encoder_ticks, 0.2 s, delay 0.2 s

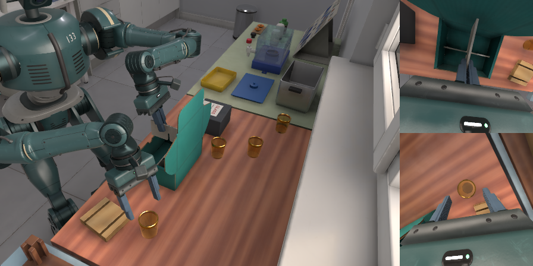R joints 78 12 -64 64 -125 91 44, 638 -79 105, 34 0 -94, 1 -100 0, 74. L joints 90 34 -79 109 -105 101 90, 473 127 144, 29 11 -95, 31 -95 -1, 3. Torso joints 267. Base. Camera 1046 -348 733, -51 58 -63, 72 69 5
2939,2187,1319,2776,622,3085,2544,74,3077,2433,1146,3286,859,3201,3071,3,267,0,0,2048

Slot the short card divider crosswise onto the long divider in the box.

2939,2187,1319,2776,622,3085,2544,74,3041,2429,1121,3278,816,3167,3072,0,267,0,0,2048
